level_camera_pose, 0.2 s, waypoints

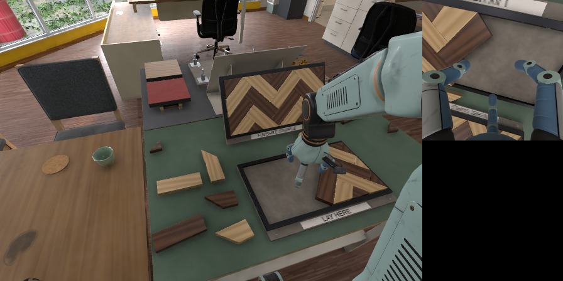R 290 513 360, 16 99 3, -98 16 6, 90, tips 0 -53 147, 45 26 147, -46 27 147. Base. Camera 601, 0 72 69, 100 0 0
R572628340516599503402516506090t500500500i500500500m500500500 B500500500

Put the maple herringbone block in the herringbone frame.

R556628340512599507404514475090m500500501
